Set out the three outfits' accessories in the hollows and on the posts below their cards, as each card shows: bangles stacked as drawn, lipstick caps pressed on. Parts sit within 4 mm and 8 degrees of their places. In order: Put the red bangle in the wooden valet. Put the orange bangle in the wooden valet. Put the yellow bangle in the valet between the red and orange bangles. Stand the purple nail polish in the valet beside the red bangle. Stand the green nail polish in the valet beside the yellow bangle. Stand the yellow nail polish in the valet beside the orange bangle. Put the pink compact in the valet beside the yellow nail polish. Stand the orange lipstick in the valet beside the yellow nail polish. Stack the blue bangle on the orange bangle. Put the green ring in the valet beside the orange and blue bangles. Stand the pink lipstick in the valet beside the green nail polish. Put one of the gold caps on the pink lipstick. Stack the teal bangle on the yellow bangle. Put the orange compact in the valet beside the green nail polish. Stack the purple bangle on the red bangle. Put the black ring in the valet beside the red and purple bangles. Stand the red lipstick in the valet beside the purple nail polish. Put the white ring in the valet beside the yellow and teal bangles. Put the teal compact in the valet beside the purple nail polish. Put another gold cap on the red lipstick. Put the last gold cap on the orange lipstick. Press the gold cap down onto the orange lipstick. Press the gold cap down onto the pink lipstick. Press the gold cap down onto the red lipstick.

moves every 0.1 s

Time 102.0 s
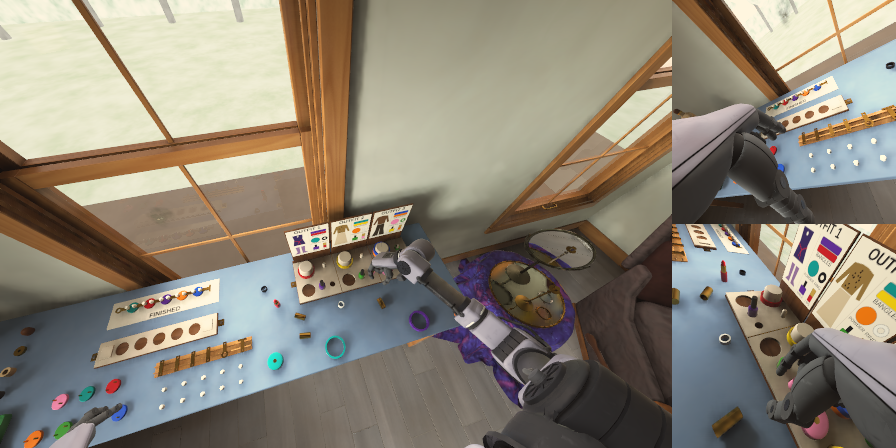C554 R542708332499596473420516558021t515521625i523570626m505543574r489540566l473537559e603648263 L379672228500600500558500419096t515512623i526395624m505394625r484394622l460398603e428639135

R502506490492483502500t500501500i500499500m500501500r500499500
R502506490492482502500i500499500m500501500r500499500
R502506490492482502500t500506499i500496499m500500499r500500499l500501499
R502507490492482502500t499502500i500502500m500499500r500501500l500500501
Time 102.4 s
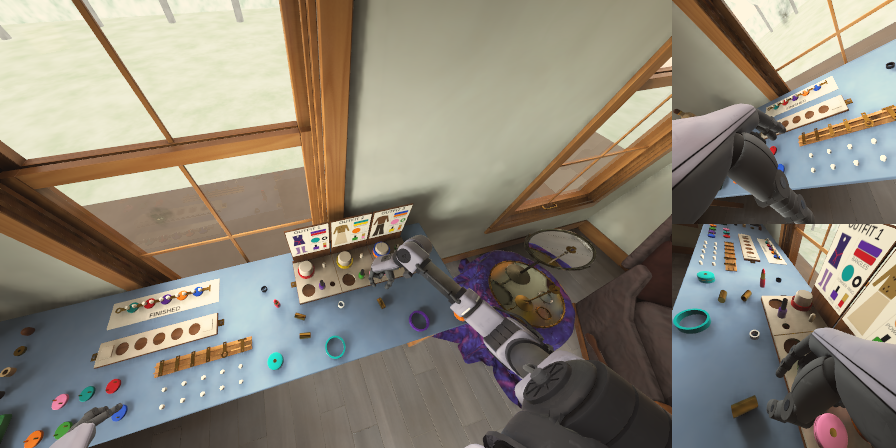C554 R543711328504593463408518534017t516523624i522566625m505544574r489540566l473537559e600648269 L379672228500600500558500419096t515512623i526395624m505394625r484394622l460398603e428639135

R502508489492483502500l500500501
R501508489492483502500m500500501r500500501
R501508489492482501500
R501509489492482501500
